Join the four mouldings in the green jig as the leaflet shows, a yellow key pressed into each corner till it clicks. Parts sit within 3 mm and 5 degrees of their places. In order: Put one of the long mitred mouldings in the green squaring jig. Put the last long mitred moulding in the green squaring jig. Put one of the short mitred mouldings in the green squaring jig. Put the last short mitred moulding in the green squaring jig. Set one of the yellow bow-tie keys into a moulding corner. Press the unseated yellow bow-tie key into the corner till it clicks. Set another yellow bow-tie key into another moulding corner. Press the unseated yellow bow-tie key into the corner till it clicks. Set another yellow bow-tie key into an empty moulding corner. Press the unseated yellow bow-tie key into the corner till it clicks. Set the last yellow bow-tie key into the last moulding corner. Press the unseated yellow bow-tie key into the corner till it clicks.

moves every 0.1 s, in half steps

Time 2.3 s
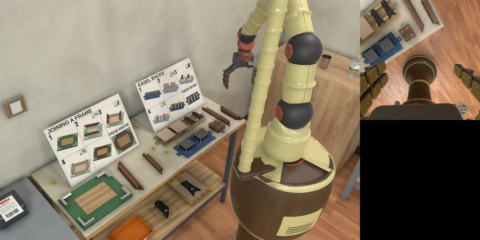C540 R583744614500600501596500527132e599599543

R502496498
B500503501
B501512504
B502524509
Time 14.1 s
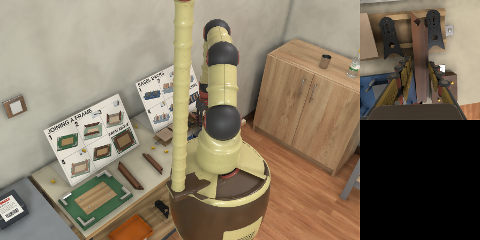C540 R541816627498599516574490567035e544654568

hold
hold
hold
hold
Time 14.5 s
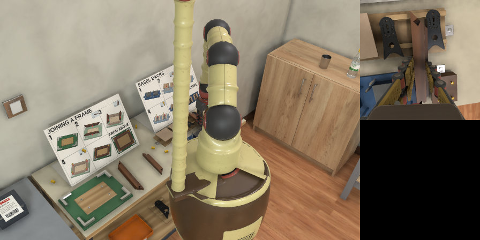C540 R541816627498599516574490567024e544654568

hold
hold
hold
R500492498
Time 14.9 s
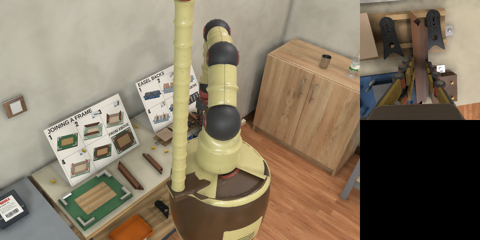C540 R541816627498599516574490567023e544654568

R500476498498500500500
R500458498494500499500
R499442496481500497500
R499436494471500497500
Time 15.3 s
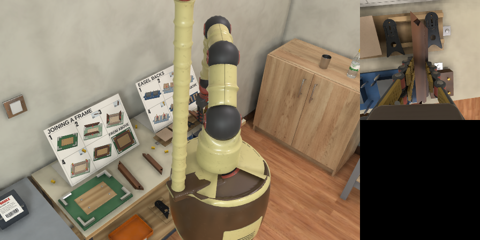C540 R541809627499599511574493567023e544649567

R492442491475500498500
R481456483
R456476459498504498500
R430486439500508500500
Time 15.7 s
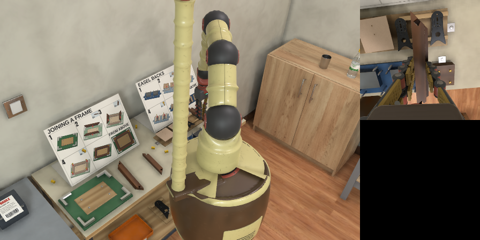C540 R538801624500600500574500567023e541643565

R409494419500516500500
R397496412500526500500
R392498407498534500500
R392496407498536500500
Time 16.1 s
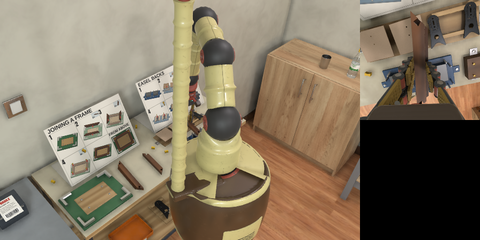C540 R517801607501600501584499554023e527638559

R392496407498538502500
R392496407500540502500
R392498407498540502500
R392498407498540500500
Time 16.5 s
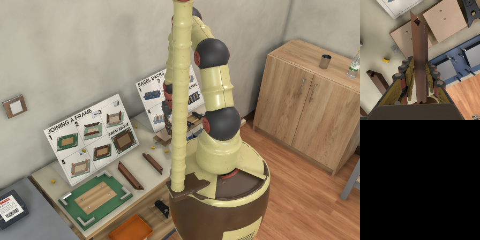C540 R495801588501600501596499529023e511634550

R392496407498540500500
R394496407500540502500
R395496409500540502500
R395496409498540502500
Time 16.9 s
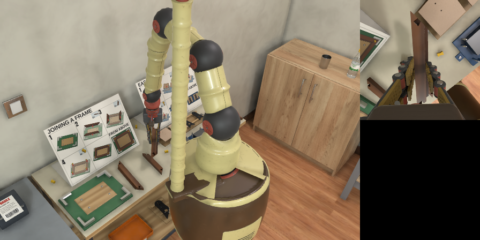C540 R473800569501600501600499501023e495633539

R393498409498540502500
R393498409498540502500
R393498409498538502500
R393496409498540502500
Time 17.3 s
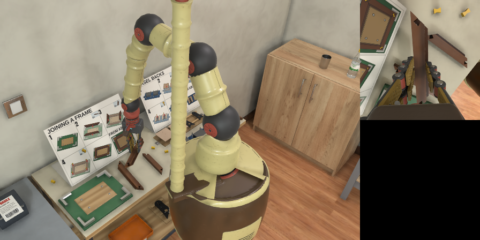C540 R451801550501600501596499474023e480634526

R393496411498540502500
R393496411498540502500
R393496409498540502500
R393498409500538502500
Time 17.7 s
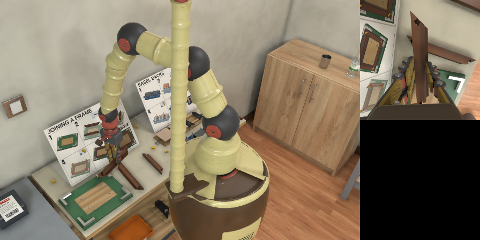C540 R429801531501600500585499448023e467636511

R391498410500534502500
R395504413498528502500
R410520425498520502500
R431534441498512502500
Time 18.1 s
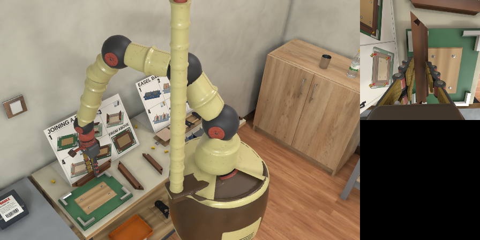C540 R408803513501600501573500432023e457641498

R459544465
R481538485
R495524497
hold
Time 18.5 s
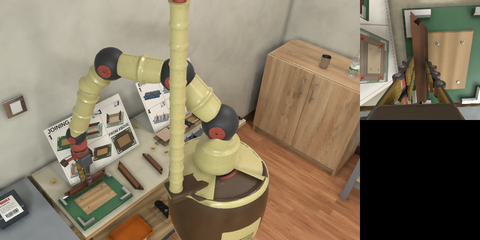C540 R402811508501600500572500430023e452649496

hold
hold
R502496500
hold
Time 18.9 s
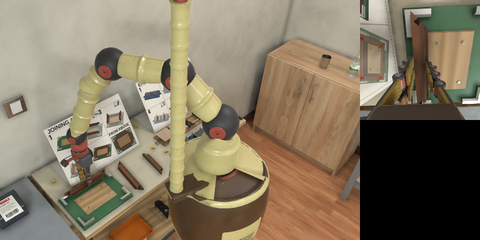C540 R402811508500600500572500430023e452650496

R502496502
hold
R504496501
hold
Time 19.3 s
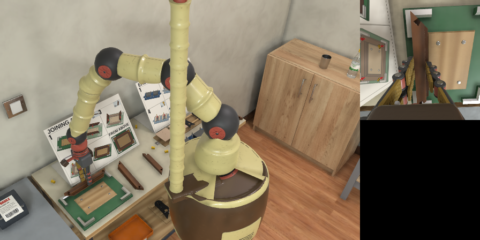C540 R402811509500600500572500430023e452650496

hold
R499502494505500505500
R496508489510500510500
R498512488512500510500
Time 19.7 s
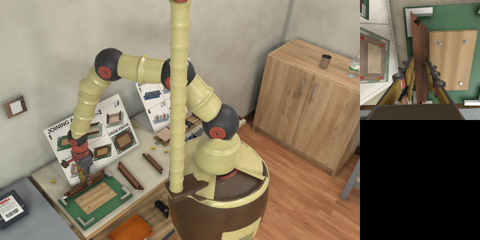C540 R402812508497600503572504430023e452650494

R501510492508500509500
R502508498
R502508500
R502508502
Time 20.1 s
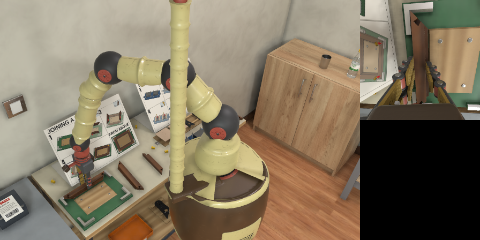C540 R402815507493600506571509430023e452652493

R502508500
R502508500
R502510500
hold
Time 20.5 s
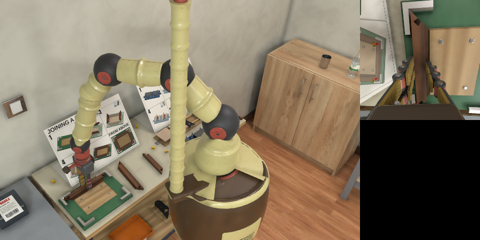C540 R402817507493600506571509431023e451653493

hold
R502496500500500500500
hold
hold
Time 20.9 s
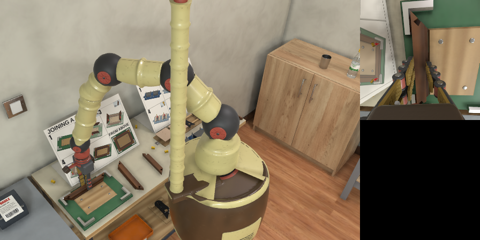C540 R402817507494600505571508430023e451653493

hold
hold
hold
R504496499500500500500
hold
R504496499500500500515
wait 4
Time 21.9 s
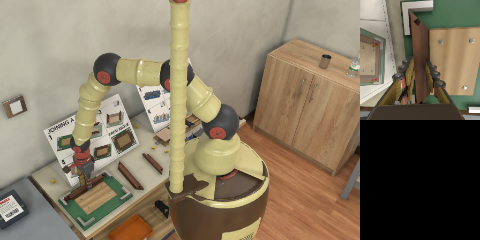C540 R402817507494600505571508431023e451653493

hold
hold
hold
hold
hold
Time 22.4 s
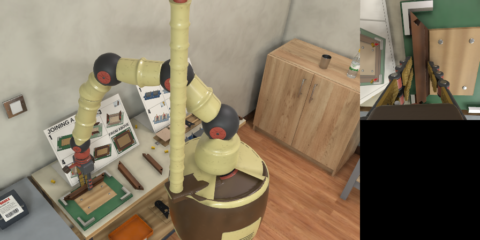C540 R402817507494600505571508430037e451653493

hold
hold
hold
R502488500502500502500
R502474500
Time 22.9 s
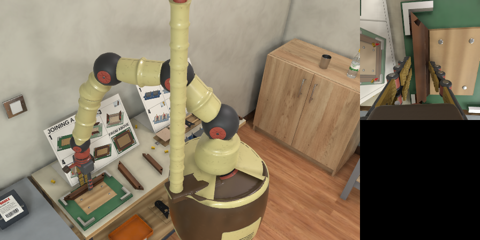C540 R402816507493600506571509431038e451653493

R502458500497500496500
R504448499490500488500
R513452502488498488500
R528468507493492493500
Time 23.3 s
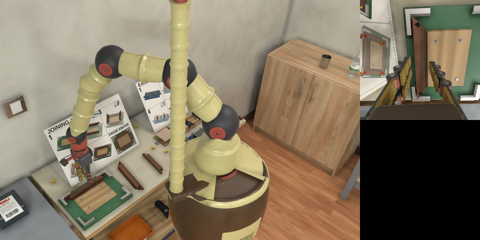C540 R403807507499600500572501431038e453647495

R553486515497474496500
R571492522500450500500
R588496525500430500500
R592496526500420500500
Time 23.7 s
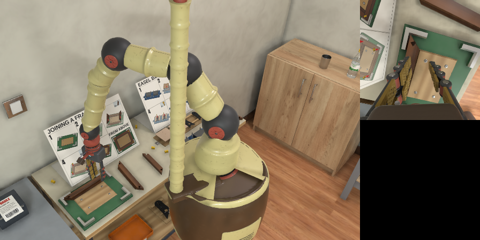C540 R417806512499600500593501463038e458642499

R592496526500416498500
R590496527500416498500
R590498527500416500500
R590498529500416500500
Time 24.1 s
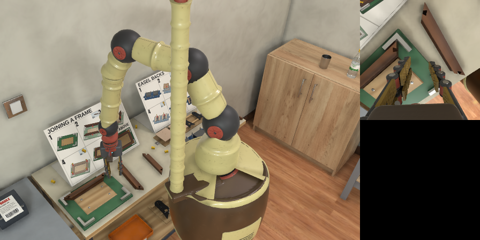C540 R436807518499600500598501521038e465638505

R590502527500420498500
R586508526500426498500
R571518520500446500500
R547524514500472500500
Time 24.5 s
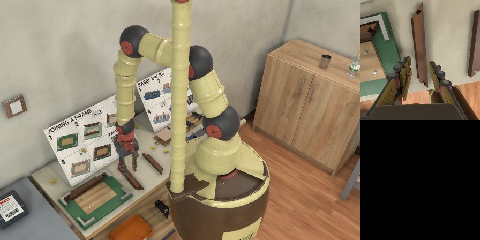C540 R451809524499600500579501561038e471638513

R525520506
R511510502
hold
hold
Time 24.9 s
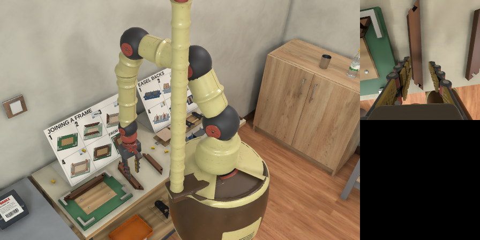C540 R453812524500600500578500562038e471640515

hold
hold
R499514494
R496532489
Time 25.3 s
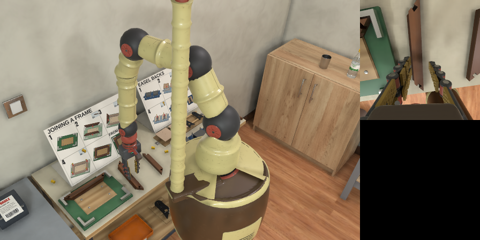C540 R453814524500600500578500562038e470641515

R496540489500498500500
R497530496
R504516497
hold
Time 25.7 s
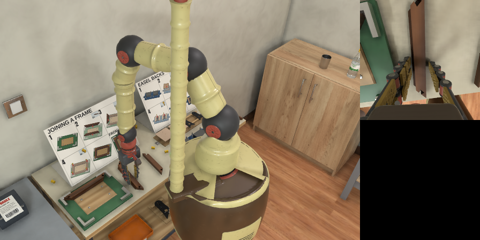C540 R452820523500600500578500563038e467648515

hold
R502496500
R500498500500500500477
hold
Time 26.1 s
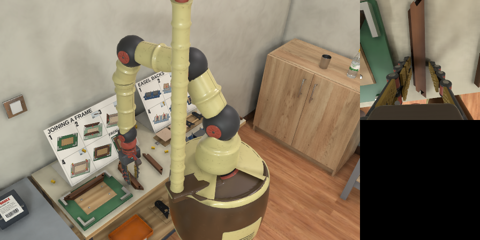C540 R452820523500600500578500563038e467648515

R502496500
hold
hold
hold
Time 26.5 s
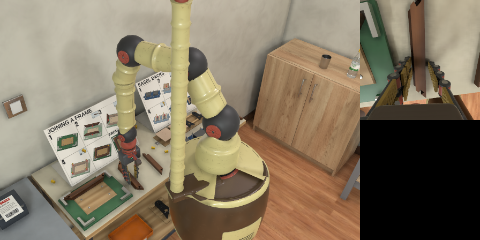C540 R452820523500600500578500563032e467648515

hold
hold
hold
hold
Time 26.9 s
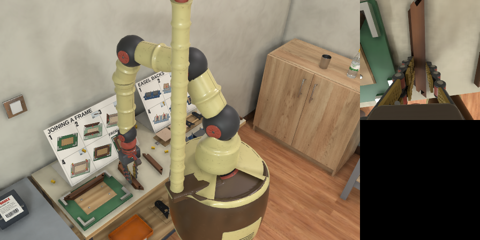C540 R452820523500600500578500563023e467648515

hold
hold
R502494500
R502478500500500500490
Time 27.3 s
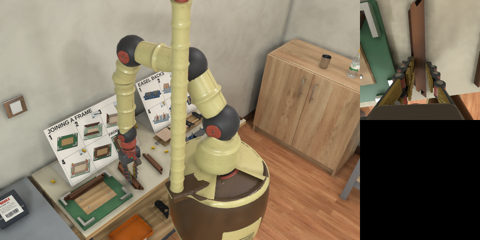C540 R452819523500600500578500563023e467647515

R501456496500502500500
R496432487500510502500
R487422474500522500500
R469438451500546500500
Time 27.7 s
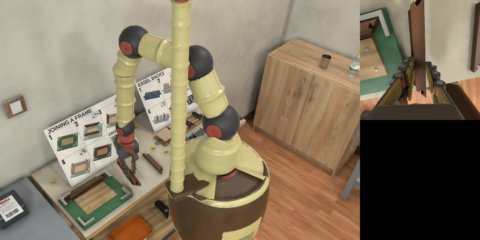C540 R450807519499600500584500554023e470637511

R455466429500568498500
R447490416500580498500
R444496414500582500500
R447498416500582502500
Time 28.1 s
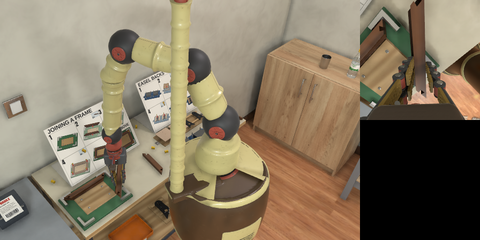C540 R439805502501600501600499502023e465634497

R449496416500582502500
R449498416500582502500
R449500416500580502500
R449510420498572502500
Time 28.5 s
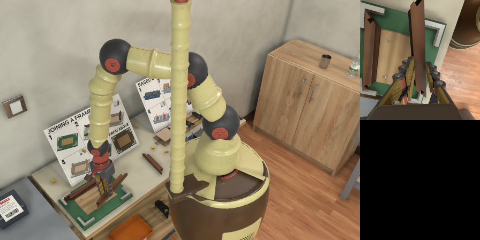C540 R428805485500600501585500448023e460635483

R455520427498558500500
R469528449498536500500
R483530473
R498520490
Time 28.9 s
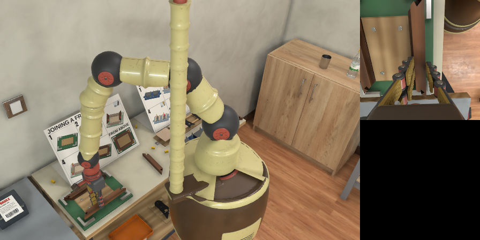C540 R422811476501600500572500430023e455642475

R504506497500500502500
hold
hold
R502502498500500500500
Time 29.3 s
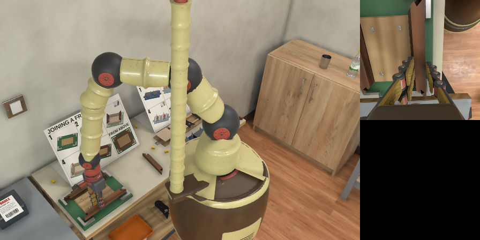C540 R422812476500600500572500430023e455643475

R500508498
R502512498
R502514500
R504512499
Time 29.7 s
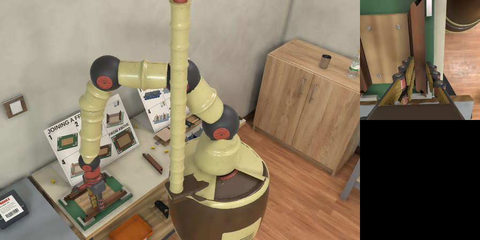C540 R422815476500600500572500430023e453645475

R504508499
R504506499
R504506499
R502504500
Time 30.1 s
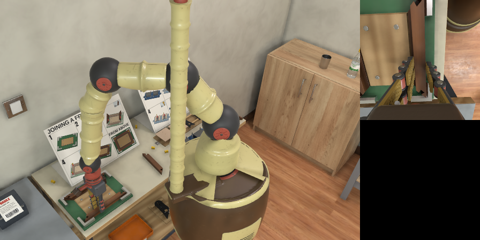C540 R422817476500600500572500430023e453647475

hold
hold
hold
R502496500500500500500
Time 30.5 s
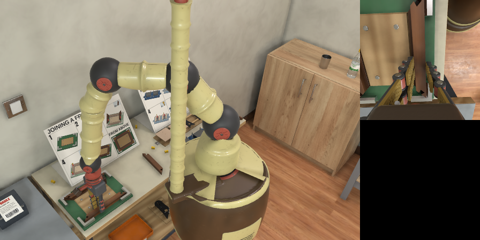C540 R422817476499600500572500430023e453647475

hold
hold
hold
R502496500500500500515
hold
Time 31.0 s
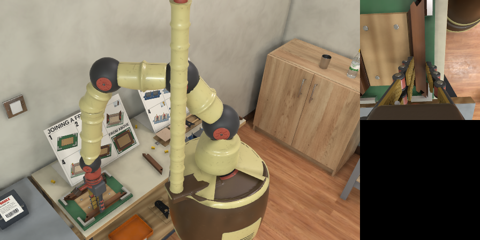C540 R422817476500600499572500430023e453647475

hold
hold
hold
hold
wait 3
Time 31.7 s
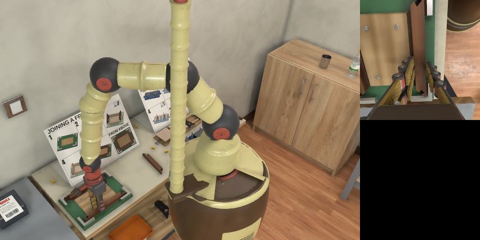C540 R422817476500600499572500430026e453647475

hold
R504498497
hold
R504490499
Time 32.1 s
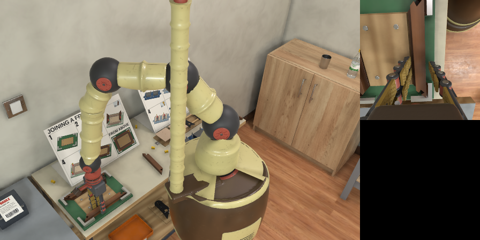C540 R422817476500600499572500430038e453647475

R502472500502500500500
R507450505
R519430515
R537428536500498500500
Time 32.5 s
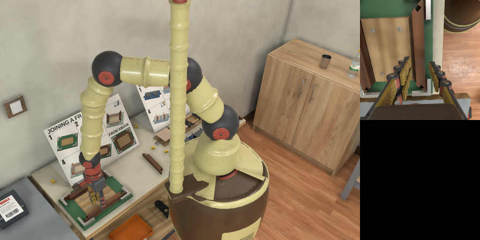C540 R423809477500600500572500430038e456640476

R565452568500492500500
R587480592500488498500
R599494602500482498500
R597498603500478500500
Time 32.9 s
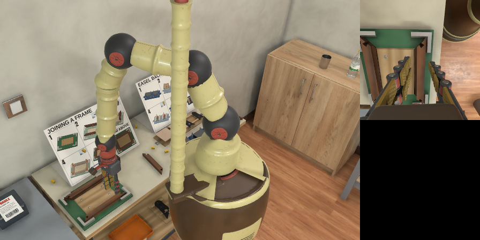C540 R438802494500600500577500436038e464632489

R599498600500474500500
R601498600500470500500
R599498600502470500500
R601498600502470498500
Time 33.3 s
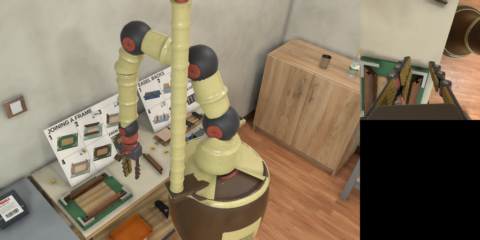C540 R457802515499600500588501452038e475630507

R599498600500470498500
R597500603500468500500
R595500603500470500500
R595496603500470500500
